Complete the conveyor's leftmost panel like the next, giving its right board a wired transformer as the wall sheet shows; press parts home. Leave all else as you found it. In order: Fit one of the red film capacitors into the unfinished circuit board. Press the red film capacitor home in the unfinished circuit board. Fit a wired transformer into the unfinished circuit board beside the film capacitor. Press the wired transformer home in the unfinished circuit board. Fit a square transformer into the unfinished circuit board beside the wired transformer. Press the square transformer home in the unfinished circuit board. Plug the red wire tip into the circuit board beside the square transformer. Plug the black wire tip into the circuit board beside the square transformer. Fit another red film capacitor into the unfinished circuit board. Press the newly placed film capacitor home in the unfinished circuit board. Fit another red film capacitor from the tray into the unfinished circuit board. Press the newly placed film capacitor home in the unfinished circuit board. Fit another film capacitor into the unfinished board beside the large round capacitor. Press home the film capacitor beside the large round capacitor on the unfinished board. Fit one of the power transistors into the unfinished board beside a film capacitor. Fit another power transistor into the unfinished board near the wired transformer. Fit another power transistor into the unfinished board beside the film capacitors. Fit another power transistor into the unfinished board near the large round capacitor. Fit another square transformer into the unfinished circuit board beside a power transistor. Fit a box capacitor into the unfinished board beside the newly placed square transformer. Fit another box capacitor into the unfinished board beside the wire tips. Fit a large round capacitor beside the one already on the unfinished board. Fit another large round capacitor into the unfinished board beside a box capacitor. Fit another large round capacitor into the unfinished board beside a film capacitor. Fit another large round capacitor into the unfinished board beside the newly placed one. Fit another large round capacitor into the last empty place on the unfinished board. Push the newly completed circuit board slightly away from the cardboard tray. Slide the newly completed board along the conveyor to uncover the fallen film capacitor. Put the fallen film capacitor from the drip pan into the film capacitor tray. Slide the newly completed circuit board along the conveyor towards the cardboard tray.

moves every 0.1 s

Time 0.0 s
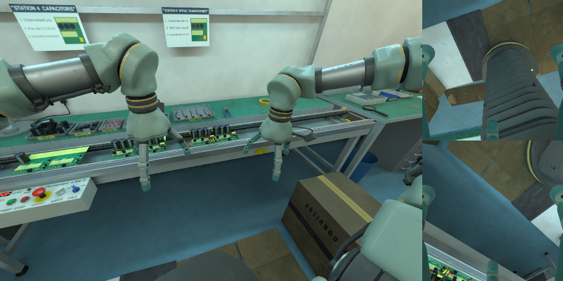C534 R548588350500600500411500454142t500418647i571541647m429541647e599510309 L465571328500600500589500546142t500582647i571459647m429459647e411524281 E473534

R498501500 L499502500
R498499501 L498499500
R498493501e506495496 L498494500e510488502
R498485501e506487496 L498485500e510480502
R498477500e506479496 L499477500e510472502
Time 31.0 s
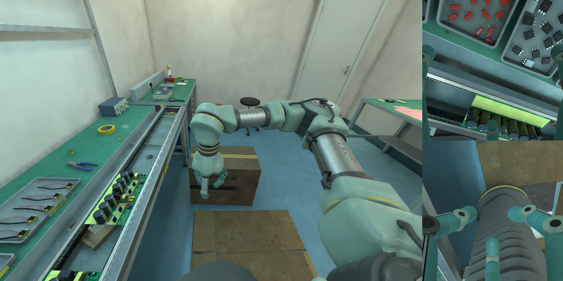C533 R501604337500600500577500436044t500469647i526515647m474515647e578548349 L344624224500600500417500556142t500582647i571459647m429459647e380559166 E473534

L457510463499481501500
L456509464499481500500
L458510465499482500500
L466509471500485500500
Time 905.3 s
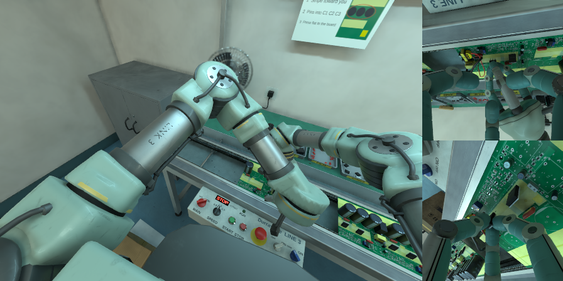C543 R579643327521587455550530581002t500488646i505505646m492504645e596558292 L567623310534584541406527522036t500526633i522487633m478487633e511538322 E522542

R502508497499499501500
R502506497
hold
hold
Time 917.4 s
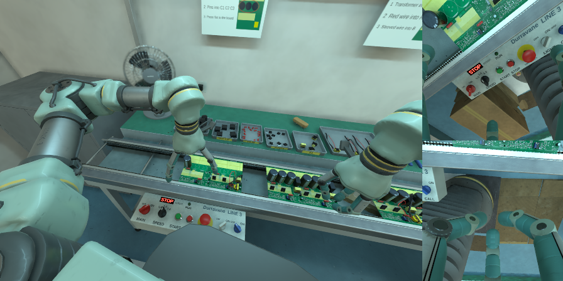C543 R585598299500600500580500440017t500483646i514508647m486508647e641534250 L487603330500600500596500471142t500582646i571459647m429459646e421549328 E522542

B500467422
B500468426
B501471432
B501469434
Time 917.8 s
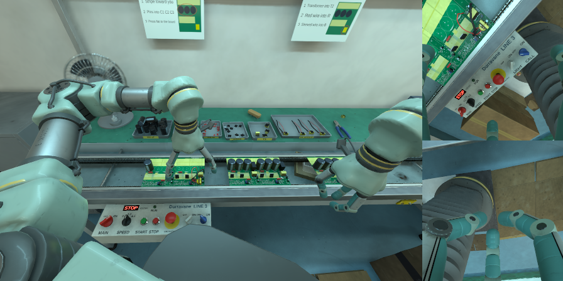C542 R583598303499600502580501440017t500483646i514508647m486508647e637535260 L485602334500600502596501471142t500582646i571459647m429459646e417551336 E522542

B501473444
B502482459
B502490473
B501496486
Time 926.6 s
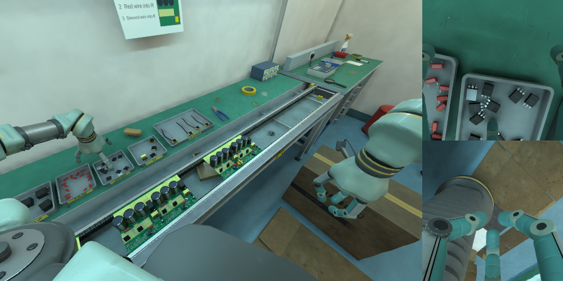C544 R578598295500600500580500440017t500483646i514508647m486508647e635532244 L375640367478596517513486598142t500582647i571459647m429459647e375559285 E522542

hold
hold
L500500498
L499499498
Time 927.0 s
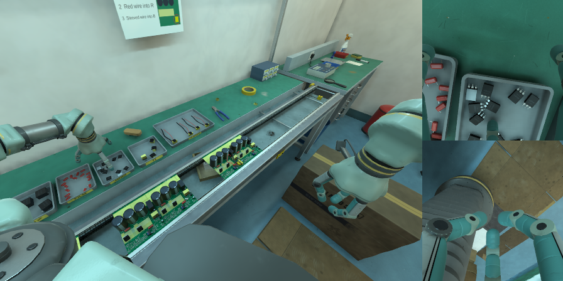C544 R578598295500600500580500440017t500483646i514508647m486508647e635533244 L375640367478596517513486598142t500582647i571459647m429459647e375559285 E522542

hold
hold
hold
L501499497
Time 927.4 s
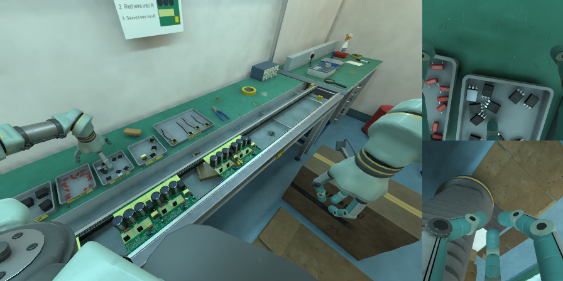C544 R578598295500600500580500440017t500483646i514508647m486508647e635533244 L374640367478596517513486598142t500582647i571459647m429459647e375559285 E522542

L501498497
L501497497
L501497498
L501497498
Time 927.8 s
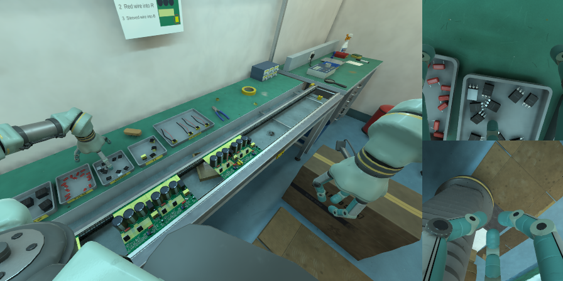C544 R578598295500600500580500440017t500483646i514508647m486508647e635533244 L374639367478596517513486598142t500582647i571459647m429459647e374558285 E522542

L501497497
L501496497
L501496497t500495500i496502500m504502500
L501496498t500488500i489506500m510506500
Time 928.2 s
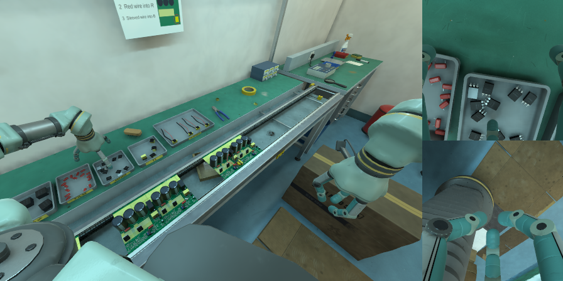C544 R578598295500600500580500440017t500483646i514508647m486508647e635533244 L374638367478596517513486598142t500579647i569460647m431460647e374558285 E522542

L501496498t500488500
L501494497t500490500i491505500m509505500
L501491497t500494500i491505500m509505500
L502489496t500495500i490506500m509505500
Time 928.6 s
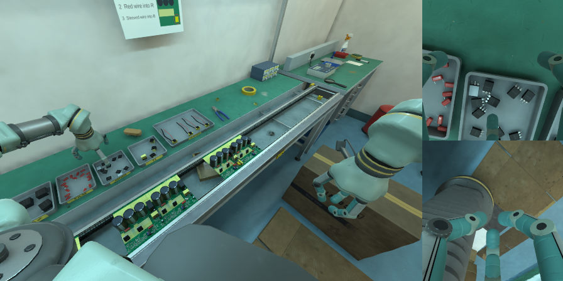C544 R578598295500600500580500440017t500483646i514508647m486508647e635533244 L374635367478596517513486598115t500566647i556467647m443467647e374558284 E522542

L504489496500499500500t500495500i491505500m509505500
L507493495499498498500t500494500i491505500m509505500
L509497495498496496500t500493500i490506500m509505500
L510500494498495495500t500492500i490506500m509506500
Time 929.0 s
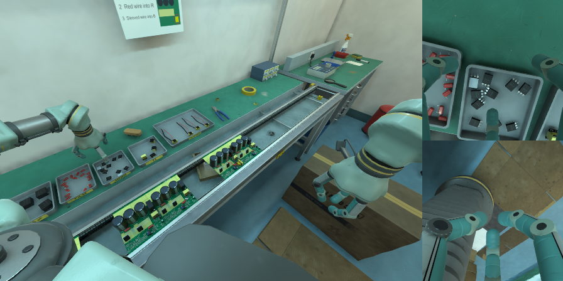C543 R578598295500600500580500440017t500483646i514508647m486508647e635533244 L376633366480597515511487599097t500560647i547473647m452472647e374557284 E522542

L511502494498495496500t500492500i490506499m509506500
L511503493498495496500t500492500i490506494m510506496
L512504493497495496500t500492500i490506490m510506492
L512504493498495495500t500492500i489506487m510506488
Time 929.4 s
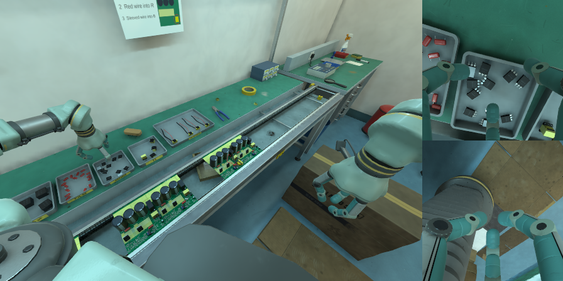C544 R578598295500600500580500440017t500483646i514508647m486508647e635533244 L381634364485598511503490599068t500549647i532482640m466481642e374557285 E522542

L512504493498496495500t500489495i491505491m510506489
L511504493498496496500t500488491i491505495m510505493
L511503493497495496500t500488488i491505498m510505496
L512504493497495496500t500489490i495503499m508505499
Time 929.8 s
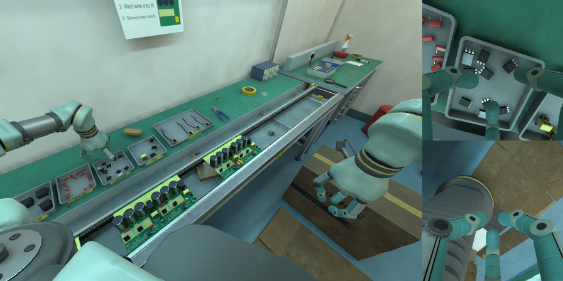C544 R578598295500600500580500440017t500483646i514508647m486508647e635533244 L385635362490599507496493600041t500535637i522487633m477487633e375558285 E522542

L512504493497495496500t500491494i495503500m505503500
L512504493498495496500t500493497m503502500e514508525
L511503493498495496500t500494499i498501500e514507525
L512503494498495496500t500495500
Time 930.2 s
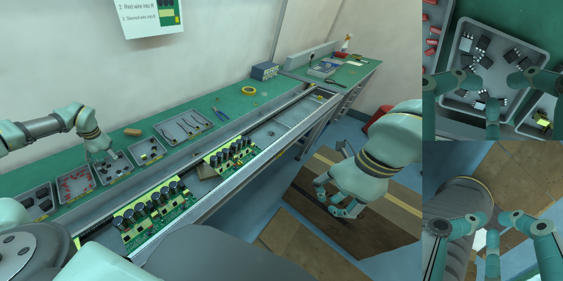C544 R578598295500600500580500440017t500483646i514508647m486508647e635533244 L389637361495600504490496599030t500526633i519489633m481489633e375558286 E522542

L511503493497495496500t500495500
L510503494497496496500t500497499i498501499m502501499
L507503494498497497500t500495498i495503497m505503497
Lt500499499i498501499m502501499
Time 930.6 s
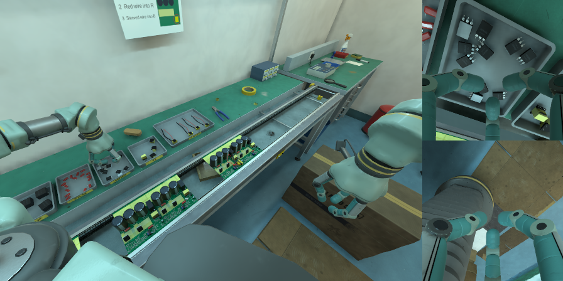C544 R578598295500600500580500440017t500483646i514508647m486508647e635533244 L392638359500600501485499599022t500521632i516491631m484491631e376558287 E522542

L502501496t500500501i501499501m499499501
Lt500501501
hold
hold
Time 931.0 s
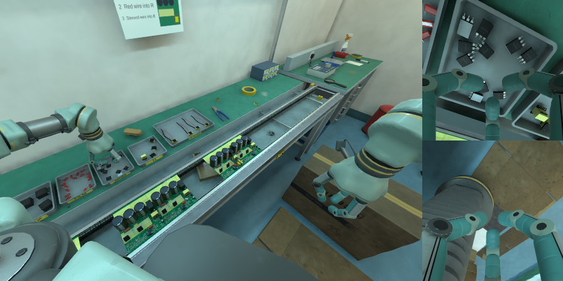C544 R578598295500600500580500440017t500483646i514508647m486508647e635533244 L392638359500600501485499599025t500521632i518489633m482490633e375558287 E522542

L496499497500500502500t500508500i508496500m493496500
L491498496501500503500t500513503i515492506m486492506
L487497496501500504500t500518511i520489513m480488513
L487497496501500504500t500525514i524486513m476486513
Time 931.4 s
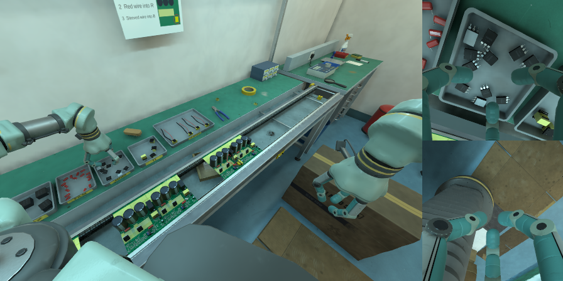C544 R578598295500600500580500440017t500483646i514508647m486508647e635533244 L389637359496600501485498599059t500536639i534481642m467481642e375558286 E522542

L487497496501500504500t500527510i524486508m475486508
L488497496502500504500t500530504i524486502m475486502
L488498496502500503500t500530501i524486500m475486500
L487498496501500504500t500524500i520489500m481489500
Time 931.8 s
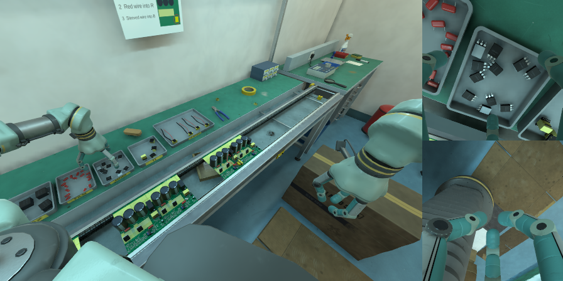C543 R578598295500600500580500440017t500483646i514508647m486508647e635533244 L384636358492600503485495599130t500573647i563464647m437463647e374557284 E522542

L486498496501500504500
L488497496501500504500
L487497496502501504500
L487497496502501504500
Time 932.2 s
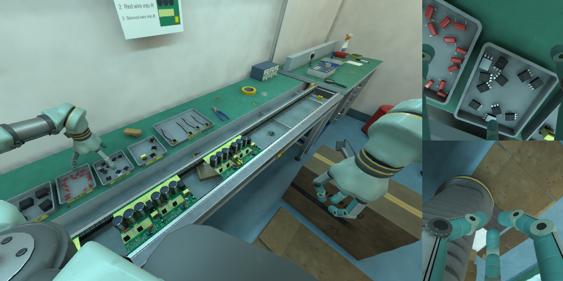C544 R578598295500600500580500440017t500483646i514508647m486508647e635533244 L378635358487599505486493599142t500582647i571459647m429459647e373557282 E522542

L487498496501500504500
L488497496501500503500
L488498496501500503500
L487497496502500504500
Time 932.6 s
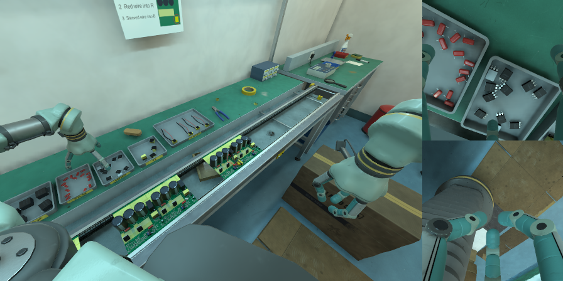C544 R578598295500600500580500440017t500483646i514508647m486508647e635533244 L373634357483598507486491599142t500582647i571459647m429459647e372556280 E522542

L487498496502500504500
L487497496501500504500
L487498496501500504500
L487498496501500504500
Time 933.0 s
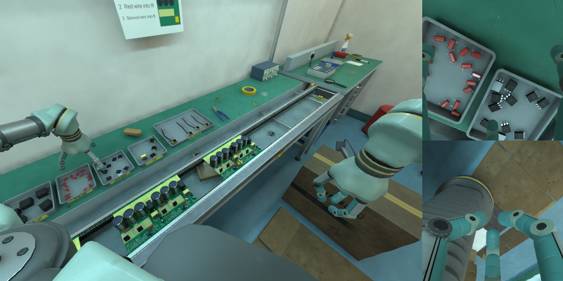C544 R578598295500600500580500440017t500483646i514508647m486508647e635533244 L368633357478597508487488598142t500582647i571459647m429459647e371556278 E522542

L488499496502500504500
L490500496
L494502497501500502500
L497504497
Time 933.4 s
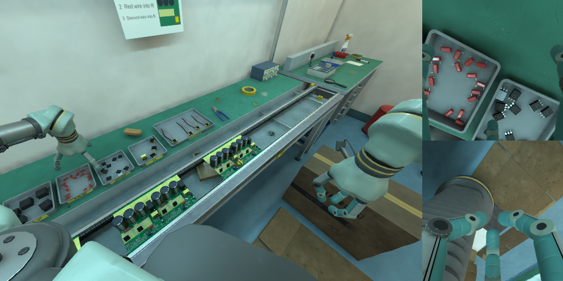C543 R578598295500600500580500440017t500483646i514508647m486508647e635533244 L364634356475596510487486598142t500582647i571459647m429459647e371555277 E522542

L500505498
L501505497
L501504497
L501504497
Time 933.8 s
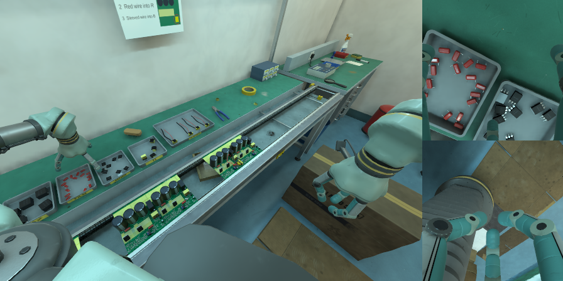C544 R578598295500600500580500440017t500483646i514508647m486508647e635533244 L364635356474596510487486598142t500582647i571459647m429459647e371555277 E522542

L501505497
L501505497
L501505497
L501504497
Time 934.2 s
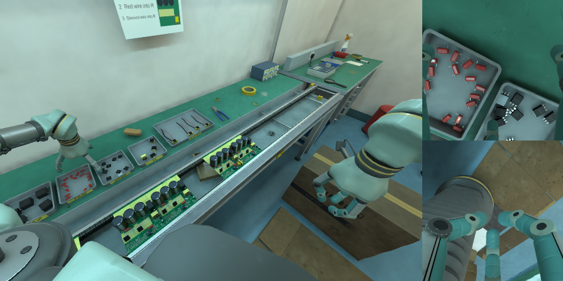C544 R578598295500600500580500440017t500483646i514508647m486508647e635533244 L364637356474596510487486598142t500582647i571459647m429459647e371556278 E522542

L501505497
L501504498
L501503498
L501502498
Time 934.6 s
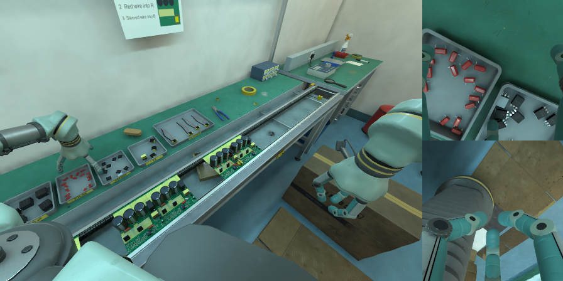C544 R578598295500600500580500440017t500483646i514508647m486508647e635533244 L364638356474596510487486598142t500582647i571459647m429459647e371556278 E522542

L501502497
hold
L501502497
hold
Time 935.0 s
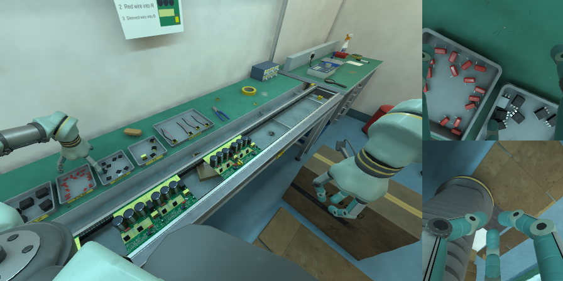C543 R578598295500600500580500440017t500483646i514508647m486508647e635533244 L364639356475596510487486598142t500582647i571459647m429459647e371556278 E522542

L501502497
L501503497
hold
L501503498m501501500
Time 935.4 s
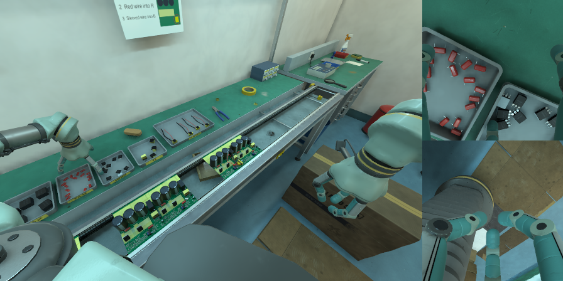C543 R578598295500600500580500440017t500483646i514508647m486508647e635533244 L364640356475596510487487598142t500582647i571459647m429459647e371556279 E522542

L501502498
L501502498
hold
hold
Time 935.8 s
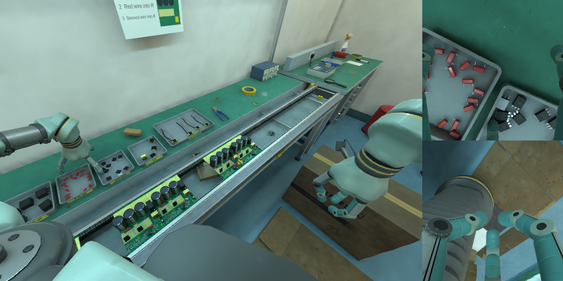C544 R578598295500600500580500440017t500483646i514508647m486508647e635533244 L364640356475596510487486598142t500582647i571459647m429459647e372556279 E522542

L502500497
L504500498
L505500499
L505500500
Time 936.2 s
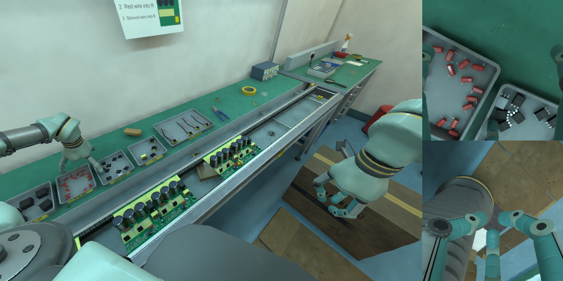C544 R578598295500600500580500440017t500483646i514508647m486508647e635533244 L365640357474596510487486598142t500582647i571459647m429459647e372556279 E522542

L506500501
L507500502
L509500502
L509500502
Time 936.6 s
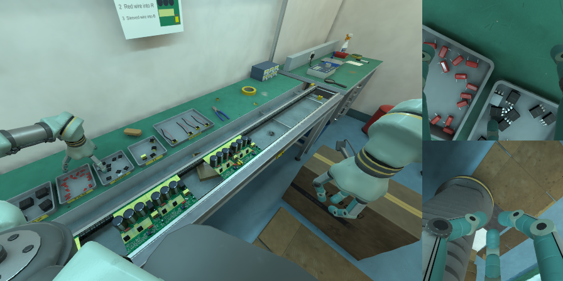C544 R578598295500600500580500440017t500483646i514508647m486508647e635533244 L367640358474596510487486598142t500582647i571459647m429459647e372557281 E522542

L509500502
L508500502
L508500502
L508500502
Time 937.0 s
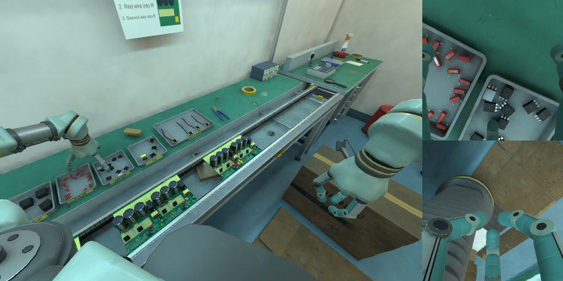C544 R578598295500600500580500440017t500483646i514508647m486508647e635533244 L369640360474596510487486598142t500582647i571459647m429459647e373558282 E522542

hold
hold
hold
hold
